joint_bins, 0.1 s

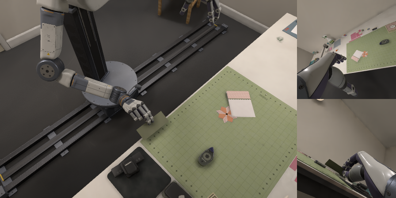R joints -1 38 -26 84 -95 -55 132, 573 -418 44, 86 -37 -35, 32 -14 94, 0, tips 15 41 124, 24 52 125, 6 52 125, -10 41 57, -21 41 52. L joints 96 -4 -69 69 52 -97 65, 615 -113 378, 0 0 -100, -100 0 0, 96, tips 15 12 123, 21 -106 124, 4 -106 125, -13 -107 122, -28 -104 102. Torso joints 659. Base. Camera 760 -790 846, -25 49 -83, 89 45 0

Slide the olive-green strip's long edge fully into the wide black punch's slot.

120 136 135 132 138 131 128 0 128 128 128 128 128 128 128 128 128 128 128 128 128 128 128 128 128 128 128 128 128 128 255 128 128 128 128 128 128 128 128 128 128 128 128 128 128 128 128 128 128 128
